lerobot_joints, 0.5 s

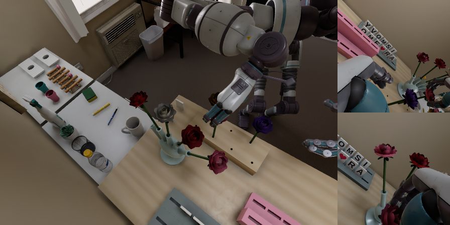R joints 12 111 44 126 66 -101 76, 622 -469 239, -1 -31 -95, 78 -60 19, 55, tips 21 18 153, 30 96 154, 5 92 154. L joints 92 22 -36 113 85 -65 88, 641 -158 248, -50 -86 -15, -84 43 34, 119, tips 21 14 152, 30 -130 154, 6 -130 154. Torso joints 277. Base. Camera 966 -538 807, -51 -16 -84, -12 99 -11
{"right_j1.pos": 11.6, "right_j2.pos": 110.6, "right_j3.pos": 43.9, "right_j4.pos": 125.7, "right_j5.pos": 65.7, "right_j6.pos": -100.6, "right_j7.pos": 76.0, "right_grip.pos": 47, "right_thumb_x.pos": 21.3, "right_thumb_y.pos": 18.2, "right_thumb_z.pos": 153.0, "right_index_x.pos": 30.4, "right_index_y.pos": 96.0, "right_index_z.pos": 154.2, "right_middle_x.pos": 5.3, "right_middle_y.pos": 92.1, "right_middle_z.pos": 154.2, "left_j1.pos": 91.6, "left_j2.pos": 21.9, "left_j3.pos": -36.3, "left_j4.pos": 113.2, "left_j5.pos": 85.4, "left_j6.pos": -65.3, "left_j7.pos": 87.6, "left_grip.pos": 100, "left_thumb_x.pos": 21.4, "left_thumb_y.pos": 13.6, "left_thumb_z.pos": 151.9, "left_index_x.pos": 29.9, "left_index_y.pos": -129.7, "left_index_z.pos": 153.6, "left_middle_x.pos": 5.8, "left_middle_y.pos": -130.2, "left_middle_z.pos": 154.5, "t1.pos": 277.4, "forward.pos": 0.0, "left.pos": 0.0, "turn_left.pos": 0.0}

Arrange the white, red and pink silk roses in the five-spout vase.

{"right_j1.pos": 14.1, "right_j2.pos": 113.0, "right_j3.pos": 47.8, "right_j4.pos": 121.3, "right_j5.pos": 70.1, "right_j6.pos": -103.0, "right_j7.pos": 71.4, "right_grip.pos": 34, "right_thumb_x.pos": 21.4, "right_thumb_y.pos": 27.4, "right_thumb_z.pos": 152.2, "right_index_x.pos": 30.2, "right_index_y.pos": 88.8, "right_index_z.pos": 153.5, "right_middle_x.pos": 5.5, "right_middle_y.pos": 88.2, "right_middle_z.pos": 153.4, "left_j1.pos": 91.6, "left_j2.pos": 22.0, "left_j3.pos": -36.3, "left_j4.pos": 113.3, "left_j5.pos": 85.4, "left_j6.pos": -65.3, "left_j7.pos": 87.7, "left_grip.pos": 100, "left_thumb_x.pos": 21.3, "left_thumb_y.pos": 13.5, "left_thumb_z.pos": 151.9, "left_index_x.pos": 29.9, "left_index_y.pos": -129.5, "left_index_z.pos": 153.6, "left_middle_x.pos": 5.8, "left_middle_y.pos": -130.0, "left_middle_z.pos": 154.5, "t1.pos": 277.6, "forward.pos": 0.0, "left.pos": 0.0, "turn_left.pos": 0.0}
